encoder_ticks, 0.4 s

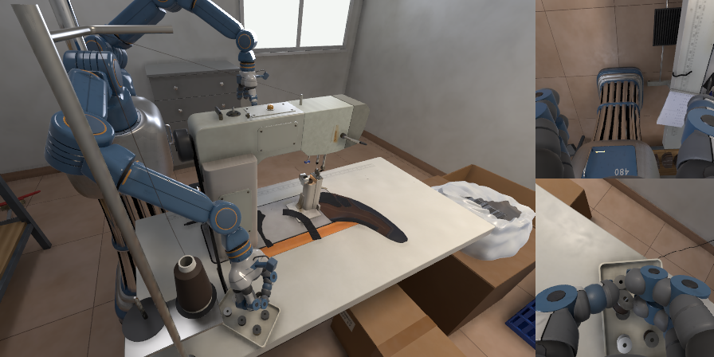R joints -82 -77 -119 74 52 -39 -27, 291 -751 81, 22 -52 -82, -86 -50 9, 7, tips 0 -16 107, 15 9 106, -15 18 110. L joints -32 58 -9 75 -12 58 124, 523 -69 326, 0 0 -100, 0 -100 0, 115, tips 0 72 116, 15 -71 117, -15 -71 117. Torso joints 311. Camera 164 -1032 641, 35 74 -57, 91 -42 2
1114,1169,695,2888,2637,1607,1743,7,0,-16,107,15,9,106,-15,18,110,1680,2703,1940,2896,1916,2708,3454,115,0,72,116,15,-71,117,-15,-71,117,311

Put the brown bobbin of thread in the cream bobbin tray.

1104,1163,678,2875,2621,1619,1770,0,0,-13,105,15,10,106,-12,11,106,1680,2704,1940,2896,1916,2707,3454,115,0,72,116,15,-71,117,-15,-71,117,312
